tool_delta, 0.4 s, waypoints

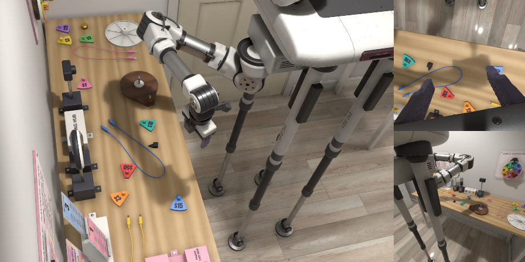R 126 1138 846, 1 98 19, 60 14 -79, 79. Camera 1408, 9 79 60, 99 -11 0

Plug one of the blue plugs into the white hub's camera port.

R482419559519499454486
